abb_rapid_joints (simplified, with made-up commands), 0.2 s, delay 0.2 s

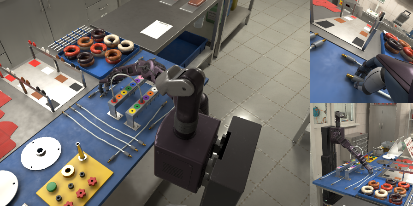R joints 80 39 -133 39 -28 18 171, 644 -373 15, 6 23 -97, 96 -27 0, 10, tips 12 28 104, 22 49 106, 5 51 104, -8 34 49, -18 34 44. Torso joints 751. Base. Camera -78 465 1077, 30 -62 -73, -90 -44 0
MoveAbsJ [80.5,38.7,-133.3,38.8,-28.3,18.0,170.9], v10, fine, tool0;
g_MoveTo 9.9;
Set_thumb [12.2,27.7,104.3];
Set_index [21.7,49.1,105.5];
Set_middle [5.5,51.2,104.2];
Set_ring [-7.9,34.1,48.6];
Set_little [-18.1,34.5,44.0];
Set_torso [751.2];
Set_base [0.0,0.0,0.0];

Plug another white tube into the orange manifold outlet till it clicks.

MoveAbsJ [91.2,43.1,-138.7,49.6,-28.6,19.0,171.0], v300, fine, tool0;
g_MoveTo 0.0;
Set_thumb [16.2,45.7,98.3];
Set_index [17.7,37.1,101.5];
Set_middle [4.5,44.2,102.2];
Set_ring [-8.9,35.6,46.8];
Set_little [-18.1,35.5,43.0];
Set_base [0.0,0.1,0.0];
